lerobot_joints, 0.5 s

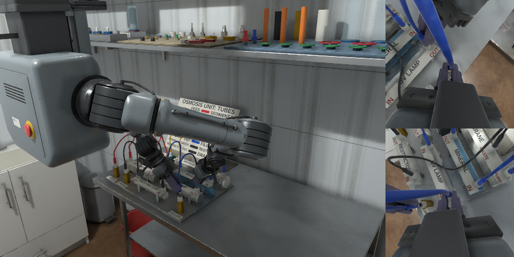R joints 68 45 -101 97 -32 0 58, 487 -95 963, 16 59 -79, 97 -25 0, 12. L joints 56 26 -92 108 -39 -39 84, 393 -67 969, 29 -49 -83, -86 -51 0, 12. Torso joints 577. Base. Camera -338 -838 1615, 69 64 -35, 67 -74 -3
{"right_j1.pos": 67.9, "right_j2.pos": 44.7, "right_j3.pos": -100.9, "right_j4.pos": 96.5, "right_j5.pos": -31.5, "right_j6.pos": 0.1, "right_j7.pos": 58.3, "right_grip.pos": 13, "left_j1.pos": 55.6, "left_j2.pos": 26.2, "left_j3.pos": -92.3, "left_j4.pos": 107.6, "left_j5.pos": -39.1, "left_j6.pos": -38.9, "left_j7.pos": 83.7, "left_grip.pos": 13, "t1.pos": 576.5, "forward.pos": 0.0, "left.pos": 0.0, "turn_left.pos": 0.0}

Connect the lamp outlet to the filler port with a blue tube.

{"right_j1.pos": 67.7, "right_j2.pos": 44.7, "right_j3.pos": -101.0, "right_j4.pos": 96.2, "right_j5.pos": -31.4, "right_j6.pos": 0.2, "right_j7.pos": 58.1, "right_grip.pos": 0, "left_j1.pos": 55.5, "left_j2.pos": 25.9, "left_j3.pos": -92.4, "left_j4.pos": 107.2, "left_j5.pos": -38.7, "left_j6.pos": -39.0, "left_j7.pos": 83.3, "left_grip.pos": 0, "t1.pos": 576.5, "forward.pos": 0.0, "left.pos": 0.0, "turn_left.pos": 0.0}
